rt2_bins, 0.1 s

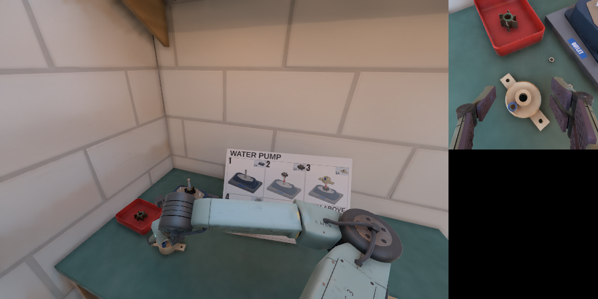R 628 168 64, 45 35 -82, 61 -80 0, 76. Base. Camera 248 -3 544, 90 -3 -44, -4 -100 0

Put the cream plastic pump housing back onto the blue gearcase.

0 128 128 122 128 128 128 93 128 128 128
